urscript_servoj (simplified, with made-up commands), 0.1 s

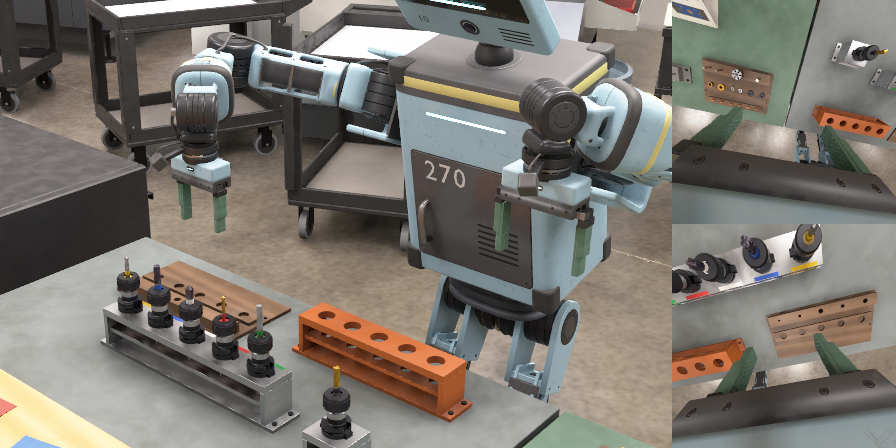R joints 124 63 -112 106 100 -87 41, 434 -357 244, -1 0 -100, 0 -100 0, 80. L joints 130 55 -96 89 -73 108 -144, 457 357 401, -1 -1 -100, 0 -100 1, 110. Torso joints 504. Base. Camera 1644 998 1021, -70 -59 -40, -65 76 0
right: servoj([2.1624, 1.0931, -1.9468, 1.8470, 1.7414, -1.5144, 0.7164])
right: rq_move(69)
left: servoj([2.2676, 0.9557, -1.6815, 1.5593, -1.2684, 1.8777, -2.5055])
left: rq_move(0)
set_torso([0.504])
set_base([0.000, 0.000, 0.0000])

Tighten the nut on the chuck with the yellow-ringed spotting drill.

halt
